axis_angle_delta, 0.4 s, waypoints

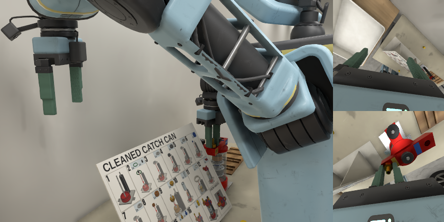R 292 -168 186, 0 1 -100, -36 -93 0, 24. L 401 356 411, 0 0 -100, 40 -92 0, 110. Base. Camera -50 755 515, 48 -85 -21, -87 -49 -2

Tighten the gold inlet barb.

right position: 0.1 0.0 0.0; rotation: -0.01 0.00 -1.00 48.9; gripper: 3.4
left position: 0.0 0.0 0.0
base: 0.0 0.0 0.0
